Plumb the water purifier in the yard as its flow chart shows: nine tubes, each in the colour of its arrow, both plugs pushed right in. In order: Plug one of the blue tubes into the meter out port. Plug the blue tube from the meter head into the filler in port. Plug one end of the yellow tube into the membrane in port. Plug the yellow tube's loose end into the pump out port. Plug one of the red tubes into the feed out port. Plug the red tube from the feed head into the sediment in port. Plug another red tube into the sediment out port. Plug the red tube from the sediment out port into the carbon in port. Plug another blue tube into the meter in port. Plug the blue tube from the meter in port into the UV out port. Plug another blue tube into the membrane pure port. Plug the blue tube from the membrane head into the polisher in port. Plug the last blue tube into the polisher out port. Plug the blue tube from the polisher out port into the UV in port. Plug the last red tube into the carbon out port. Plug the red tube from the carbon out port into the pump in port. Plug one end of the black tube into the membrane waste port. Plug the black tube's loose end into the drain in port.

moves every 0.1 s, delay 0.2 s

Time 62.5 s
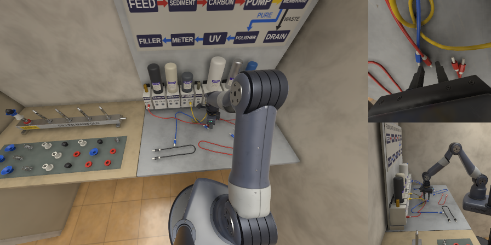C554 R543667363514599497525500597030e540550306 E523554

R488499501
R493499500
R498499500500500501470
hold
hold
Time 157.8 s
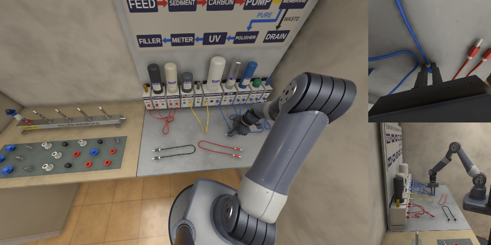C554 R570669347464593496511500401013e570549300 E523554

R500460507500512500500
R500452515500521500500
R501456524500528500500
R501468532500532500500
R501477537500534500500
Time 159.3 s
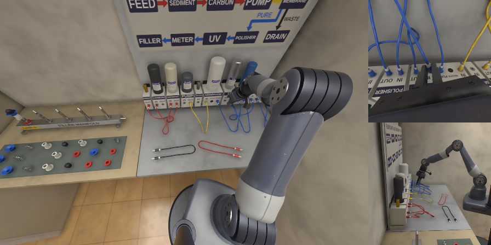C554 R571642390489593534405500469013e560546300 E523554

R500521507500509500500
R500513502500504500500
hold
hold
hold
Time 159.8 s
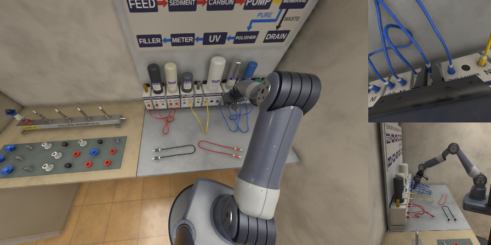C554 R570652395497593536400500491013e559551306 E523554

R501499501
R501499504
R500499506
R499499507
R499499508
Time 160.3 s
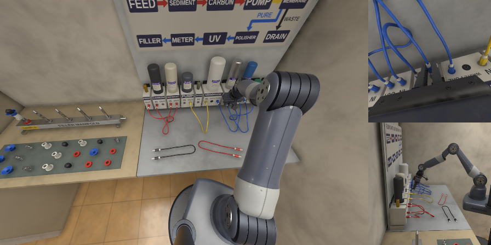C554 R571652397497593536400500491013e559552307 E523554

R499499510
R499499512501500500500
R499499512
R499499513
R499500514503500500500
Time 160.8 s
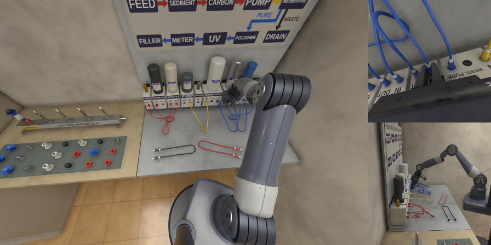C554 R570652401496594534400500491013e559555310 E523554

R500500514
R499500516
hold
R500499515
R500499508
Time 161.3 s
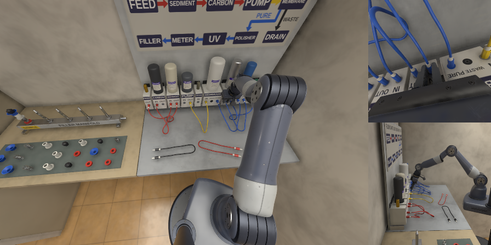C554 R570652403496594533400499491013e559556312 E523554

R501499502504500499500
R501499499
R500499498502500500500
hold
hold
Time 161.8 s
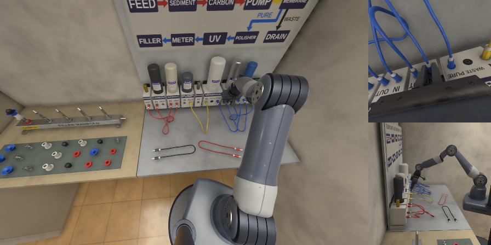C554 R570652401497594535400500491013e559555310 E523554

hold
R501498498
R501498497
hold
hold
R501498497500500500515
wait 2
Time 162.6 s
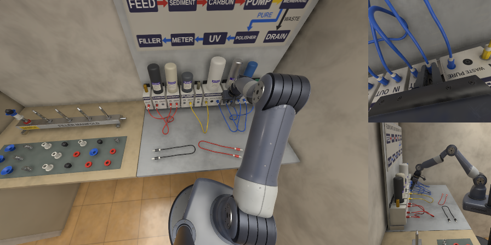C554 R570652401497594535400500491017e559554309 E523554

hold
R500492494500502500500
R501479487500504500500
R501472477501510500500
R502473468500519500500
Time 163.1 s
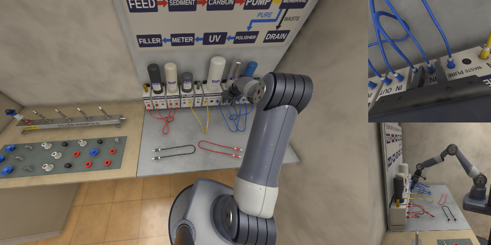C554 R570648399498593535400500494028e558551306 E523554

R501479462500525500503
R501487461500526500500
R501493459500526500500
R501498459500526500500
R501501458499526500500
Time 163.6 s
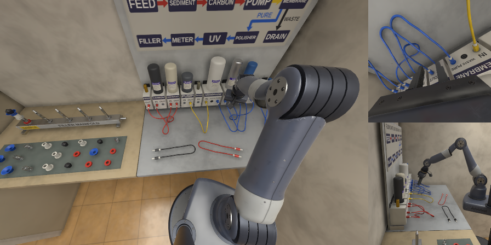C554 R571638379513593534407500537031e553538290 E523554

R502503458499525500500
R502505457500526500500
R501507455500527500500
R501508454500528500500
R501510453500529500500
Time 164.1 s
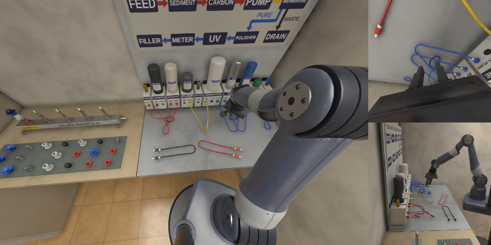C554 R572641356528593524435500576031e549532278 E523554

R502512453499531500500
R502514453499533500500
R502519457500534500500
R503525462500535500500
R504528472500529500500
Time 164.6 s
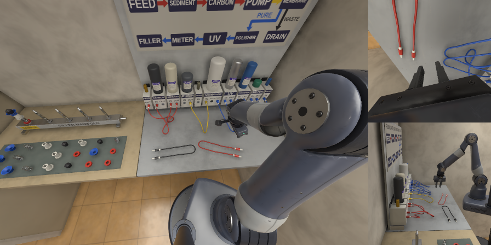C554 R572649331536593504490500599031e548530274 E523554

R504528484500519500500
R503520493500510500500
R501509498
R500501500500501500500
R500499500
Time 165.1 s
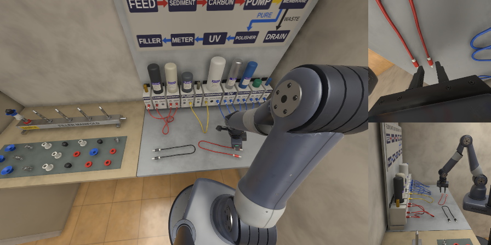C554 R574661323535593492522500598031e549534284 E523554

hold
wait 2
R500500501
hold
hold
R501500500
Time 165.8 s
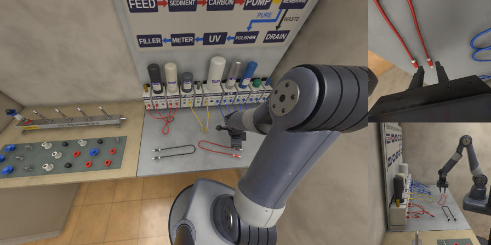C554 R574661323535593492522500598031e549535284 E523554

hold
R501501499
R503508498
R505516498500499500500
R506516499
R505512499
R504509498
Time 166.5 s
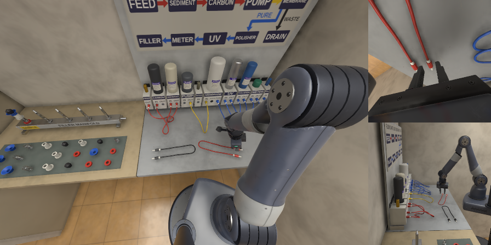C554 R575665323536593492521500598031e551537289 E523554

R503507498
R502504499
R501501499500500500469
hold
hold
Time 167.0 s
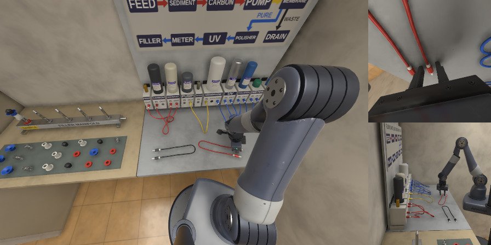C554 R577669323536593492521500598031e552539291 E523554

hold
hold
hold
R500499499
R499488500
R497474502
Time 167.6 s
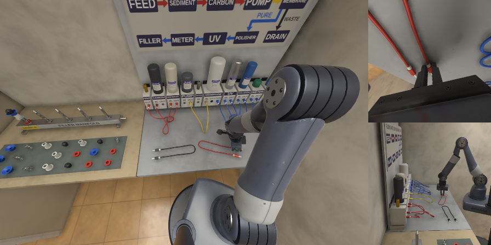C554 R577669323536593492521500598013e552539291 E523554

R485462508
R471457516500498500500
R457463523500488500500
R449473527500477500500
R445481530500471500500
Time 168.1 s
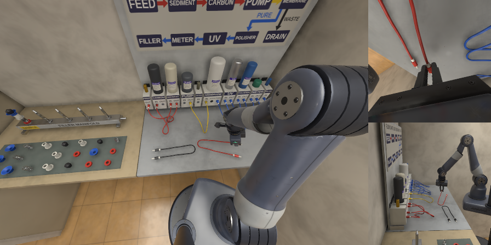C554 R567652328536593494517500598013e545532278 E523554

R442485531500468501500
R442489531500466501500
R441492532500465501500
R440494533500465501500
R440494533500465501500
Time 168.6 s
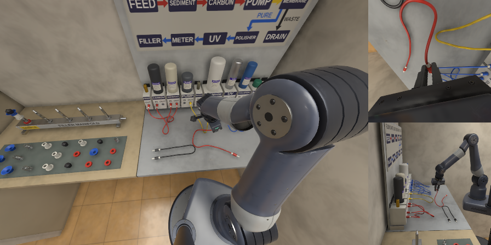C554 R536643345534593514461500592013e534532277 E523554

R441495533500465501500
R440497534500464501500
R441498533500465501500
R440499533500465501500
R441501534501465501500
